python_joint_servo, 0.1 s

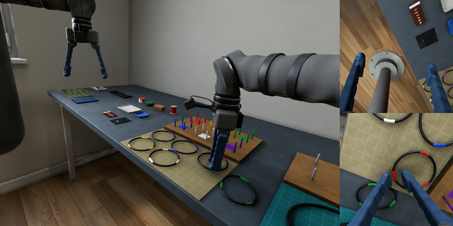R joints 65 45 -80 106 -142 106 -85, 489 -205 29, 0 0 -100, 93 36 0, 22. L joints 106 64 -103 110 -117 107 -129, 480 338 210, 1 0 -100, 64 -77 0, 124. Camera 58 -290 301, 83 47 -31, 51 -86 8
right.servo_j([1.140, 0.784, -1.396, 1.850, -2.481, 1.847, -1.475])
right.gripper.move(0.022)
left.servo_j([1.853, 1.109, -1.800, 1.926, -2.047, 1.875, -2.244])
left.gripper.move(0.124)

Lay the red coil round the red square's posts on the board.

right.servo_j([1.113, 0.779, -1.401, 1.834, -2.492, 1.813, -1.468])
